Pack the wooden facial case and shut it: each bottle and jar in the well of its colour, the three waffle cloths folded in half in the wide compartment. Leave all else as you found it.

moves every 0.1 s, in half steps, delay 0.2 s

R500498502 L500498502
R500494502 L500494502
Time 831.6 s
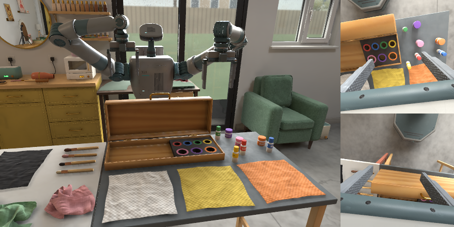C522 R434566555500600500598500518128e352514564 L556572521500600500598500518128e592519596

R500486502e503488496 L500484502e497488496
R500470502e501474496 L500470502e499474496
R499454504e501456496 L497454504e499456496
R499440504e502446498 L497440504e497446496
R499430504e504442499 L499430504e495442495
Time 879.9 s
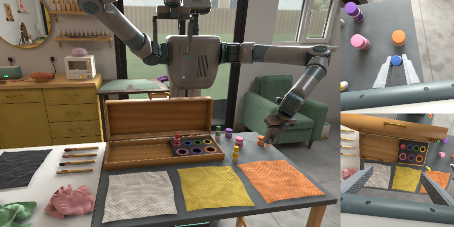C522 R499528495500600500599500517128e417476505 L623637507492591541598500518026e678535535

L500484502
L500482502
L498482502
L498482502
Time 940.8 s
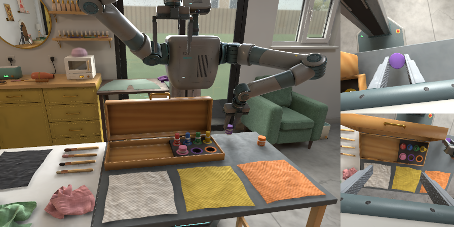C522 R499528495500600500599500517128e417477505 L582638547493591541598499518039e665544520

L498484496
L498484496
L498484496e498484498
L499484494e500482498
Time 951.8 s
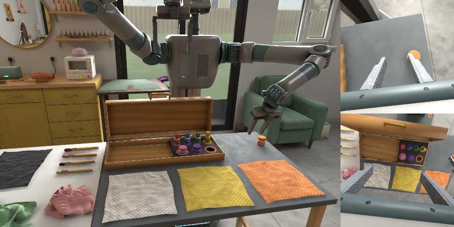C522 R499528495500600500599500517128e417476505 L612633522492591541598501518058e680535539

L533518512
L517510506
Le500498498
hold
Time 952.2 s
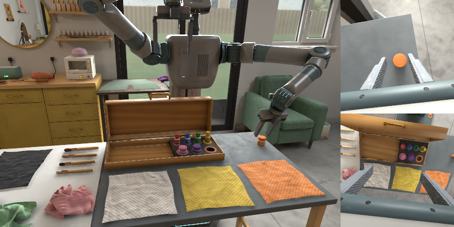C522 R499528495500600500599500517128e417476505 L621637525492591542598500518058e684538546

hold
hold
L500498504
hold
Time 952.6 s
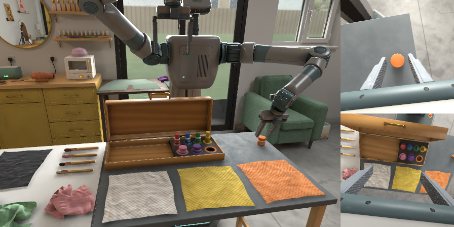C522 R499528495500600500599500517128e417476505 L622638525493591541598500518058e684537547

hold
L500504502
L498510502
L498520502
L498528502
L498530502
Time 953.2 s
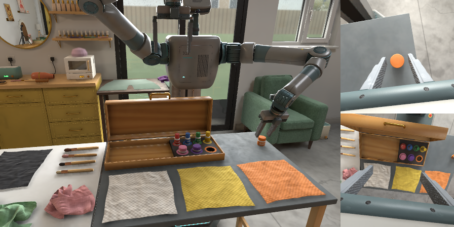C522 R499528495500600500599500517128e417476505 L623639525493591542598500518058e684538547

L498526502
L498516502
hold
hold
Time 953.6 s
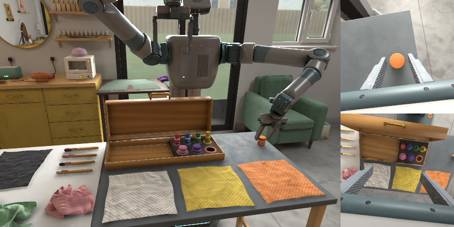C522 R499528495500600500599500517128e417476505 L622643525493591542598500518058e683540545

L500500502500500500475
hold
L500498502
hold
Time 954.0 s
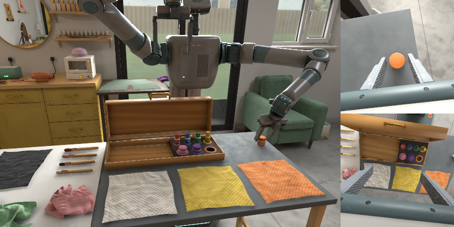C522 R499528495500600500599500517128e417476505 L622644525493591542598500518058e683541545

hold
L500498502500500500492
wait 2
L498496502
L498492502
L498488502
L498486502
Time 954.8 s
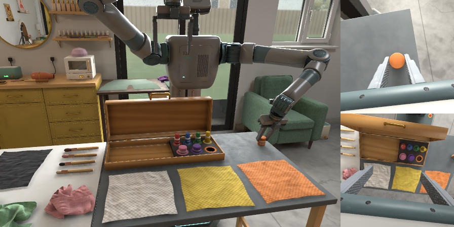C522 R499528495500600500599500517128e417476505 L622645525493591542598500518039e683541545

L500484502
L500484502
L500482502
L498482502
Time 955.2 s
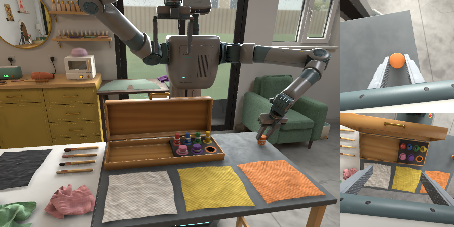C522 R499528495500600500599500517128e417476505 L622643525493591542598500518039e684540546

L498482502
L498484502
L498484502e498490496
L498484500e498488496
